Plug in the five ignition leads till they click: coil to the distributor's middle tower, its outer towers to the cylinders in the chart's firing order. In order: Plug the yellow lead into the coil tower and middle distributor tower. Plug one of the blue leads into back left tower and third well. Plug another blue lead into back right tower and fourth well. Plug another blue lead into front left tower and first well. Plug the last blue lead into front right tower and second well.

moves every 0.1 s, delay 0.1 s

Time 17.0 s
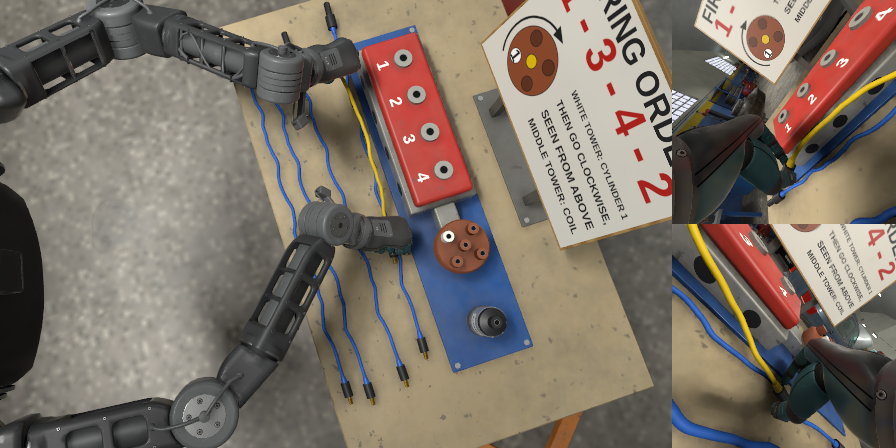C581 R532770280517594470597490523016t515525625i515570626m507544574r490540566e454712210 L504748366495593537407509465004t518466624i516440625m507455562r490456556e405731377

Lt502474489i505527487
Rt500506500i500496500
Rt500506500i500496500
Rt500505500i500496500
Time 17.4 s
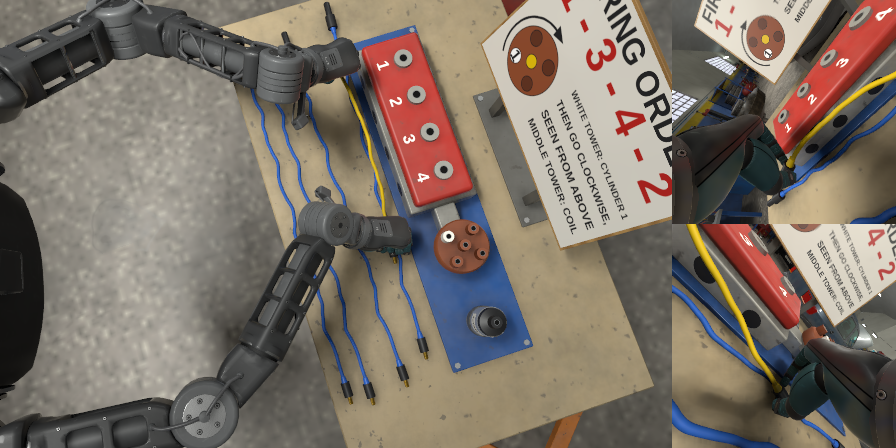C581 R532770280517594470597490523008t515531625i515566626m507544574r490540566e454712210 L504748366495593537407509465004t518466624i516440625m507455562r490456556e405731377

Rt500505499i500495500
Rt500504499i500496499
Rt501515495i502486495m500500498r500501498
Rt503524490i505476490m500500497r500500497
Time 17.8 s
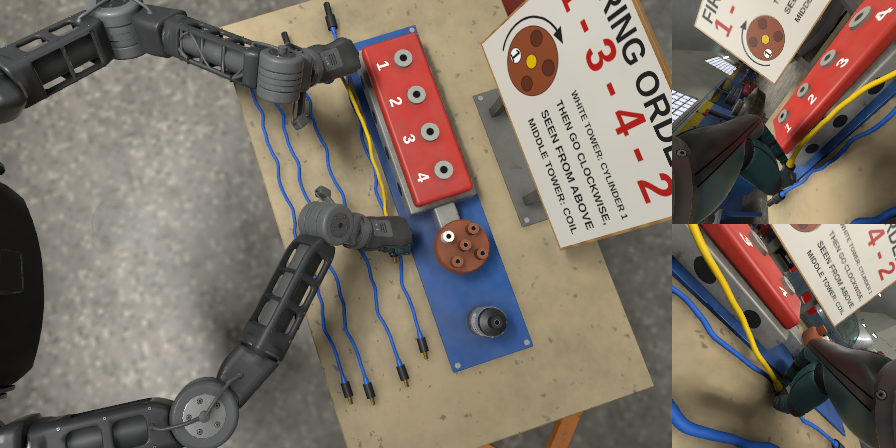C581 R532770280517594470597490523004t515534625i515563626m507544574r490540565e454712210 L504748366495593537407509465004t518466624i516440625m507455562r490456556e405731377

Rt503529487i505473488m500500497
Rm500500497r500500497 Lt501474489
Ri501473488m500500497r500500497
Rm500500497
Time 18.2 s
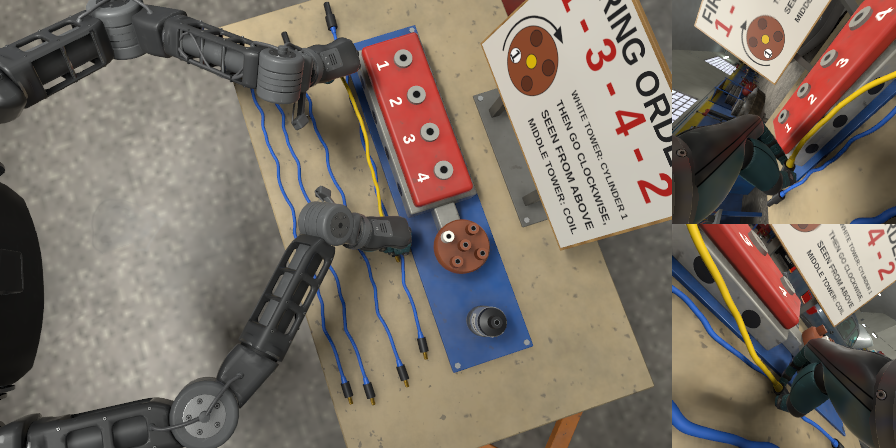C581 R532770280517594470597490523002t512536624i516562625m507544570r490540561e454712210 L504748366495593537407509465004t517466624i516440625m507455562r490456556e405731377

Rm500500497r500501497
hold
Rm500500497r500501497
hold
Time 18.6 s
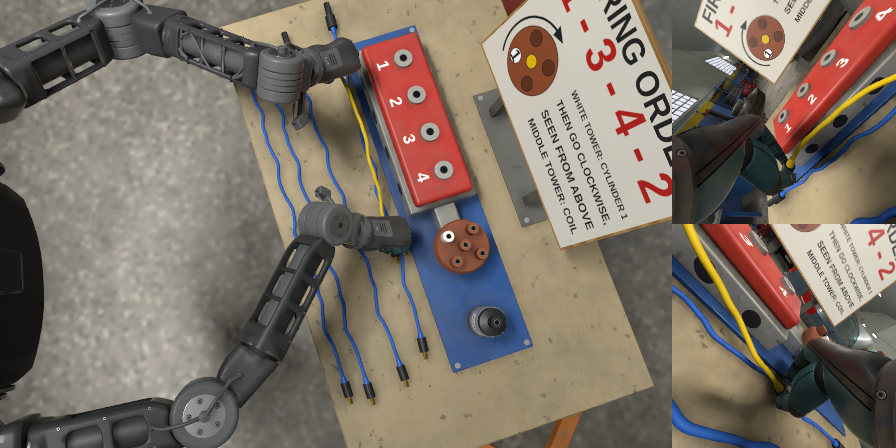C581 R532770280517594470597490523002t512536624i515562625m507544565r490541557e454712210 L504748366495593537407509465004t517466624i516440625m507455562r490456556e405731377

Rm500500497r500501498
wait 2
R500489500503501500500m500501499r500501499 L503493494496499498500
R500477499506503500500 L508486487492497496500t500474489i505528487
R502465498510504499500 L516482476488495495500
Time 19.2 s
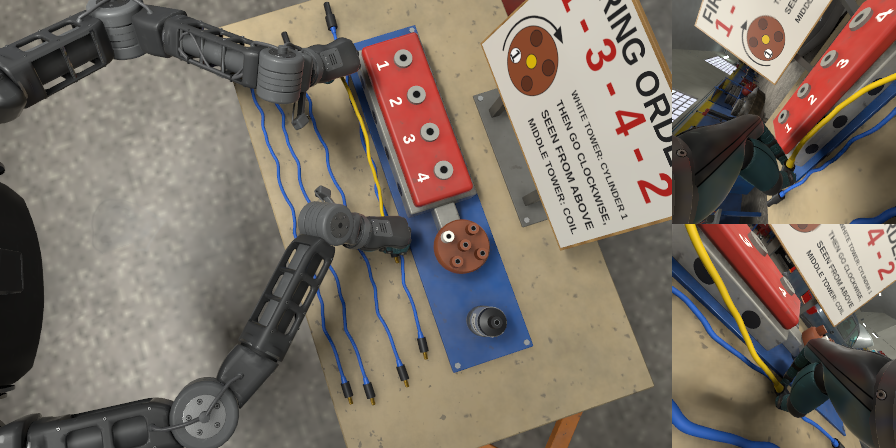C581 R532767280517595473597489522002t512536624i515562625m507544563r490543556e455710208 L505746364496594533407509463004t517466624i516440625m507455562r490456556e406731376

R502460497512504500500e504491482 L522482467485494494500
R504457494513505500500 L524482462483494493500
R508458490514506501500 L524483461483494493500
R514461485515507502500 L524484461483494493500t505475490
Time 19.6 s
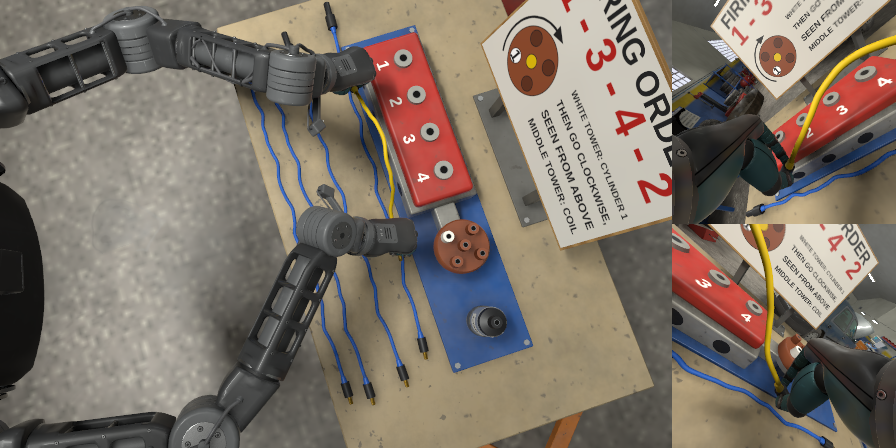C581 R533750279516598489598486513003t512536624i515562625m507545563r490543556e456706200 L514739349503599512412508454003t513466624i517440625m507455562r490456556e416731366

R519466479516507503500 L524484461484493492500
R522469475517508503500 L524485461484493493500t507475490
R524471473517508503500 L524485461484494493500e517495474
R524472473517508503500 L525488459484494492500e515495474
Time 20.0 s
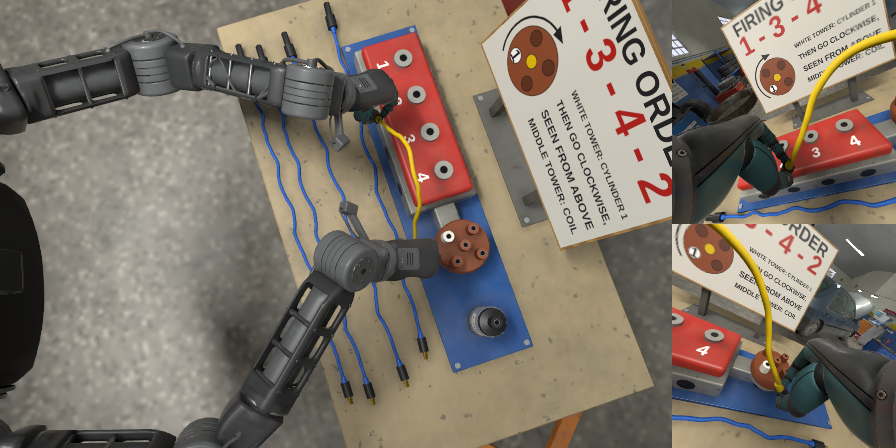C581 R542734269511598514599489497003t512536624i515562625m507545563r490543556e456703192 L526732330514598486418504443003t514466624i517440625m507455562r490456556e424729354

R524475473517508502500 L526491457485494491500
R524480473517508501500 L527495455486495491500
R525486471517508500500 L527498454488495491500
R525493472517507499500 L527500454489495491500t506474490
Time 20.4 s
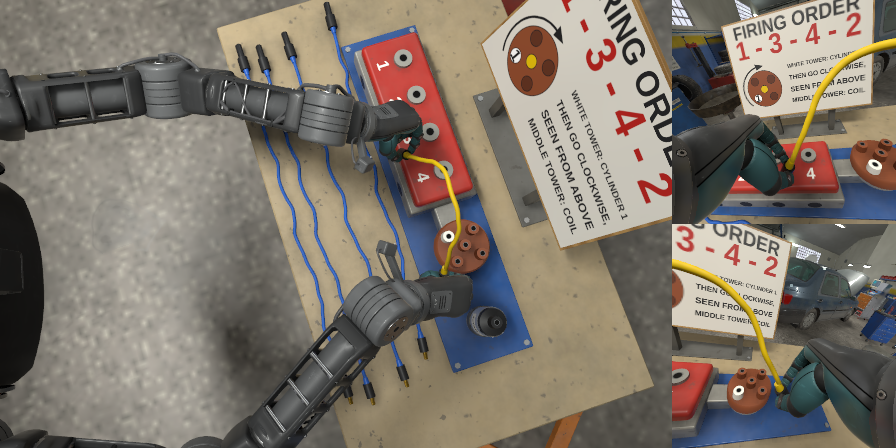C581 R553725259512592537598494484003t512536624i515562625m507545563r490543556e456702185 L538729311528590468423501436003t514466624i517440625m507455562r490456555e430728341

R524498472517507498500 L527502454490495491500
R524501472517508497500 L527503455490495491500
R524504472517508496500 L527503454490495490500e507491470
R525507475517507496500 L528506457490495490500e508485477
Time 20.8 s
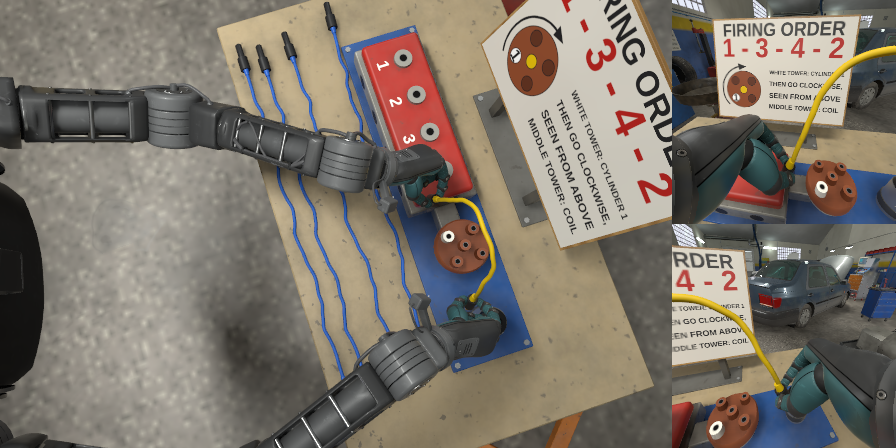C581 R564724248520580557596496472003t512536624i515562625m507545563r490543556e454706180 L551730291542580458428501430004t516467624i517441625m507455562r490456555e434726327

R525511479516507496500 L529510463490495489500t505473489i503527487e508482482
R522513487513506495500 L524513477492496490500e506486489
R518514494510504495500 L518513489495498492500e503490494
R512513500507502497500 L512512499497498495500e502494498
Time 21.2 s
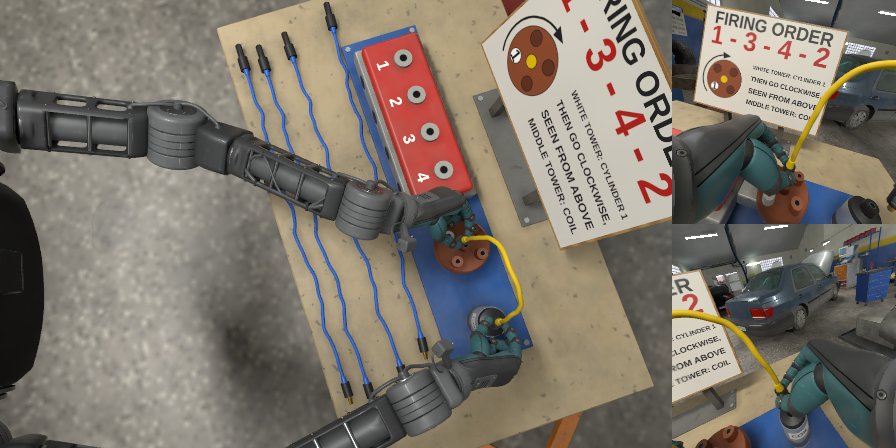C581 R573728242528567569593497465003t512536624i515562625m507545563r490543556e454711181 L561733279554569452432502427004t516467624i517441625m507455562r490456555e436719321

R508509502504502498500 L508509502498499496500e501498500
R504505501
R501502501500500499500 L501502501
hold
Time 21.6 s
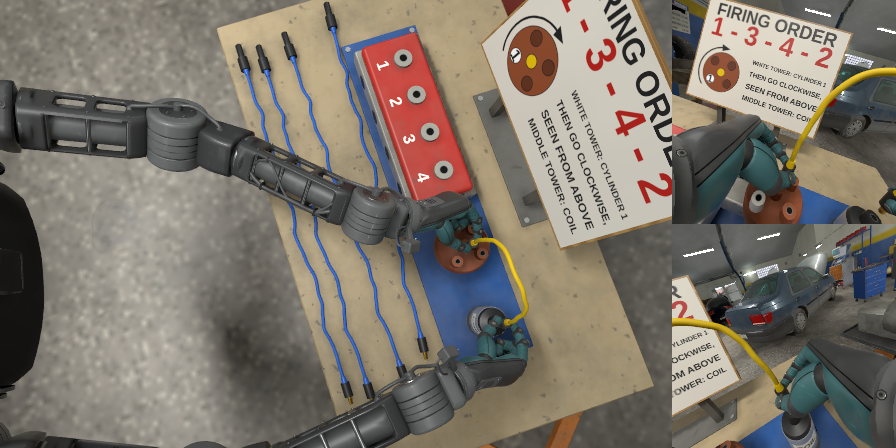C581 R576731242531563571593497463003t512536624i515562625m507545563r490543556e454712183 L563736280557566451433503426004t516467624i517441625m507455562r490457555e436719321

hold
hold
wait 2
R499503500 L499503502
R498505501 L499507503e500501506
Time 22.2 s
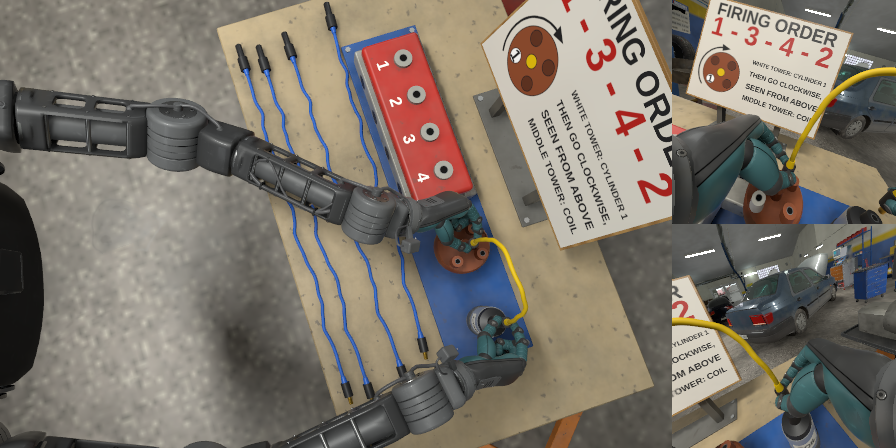C581 R575732242531563571593496463003t512536624i515562625m507545563r490543556e454713183 L563737280557566451433503426004t516467624i517441625m507455562r490457555e436719322

R497506501 L499508503t505473488e500500506
R498503501 L499505502e501500504
R500502500 L499503500e500501502
R500502500 L500502500e500500501
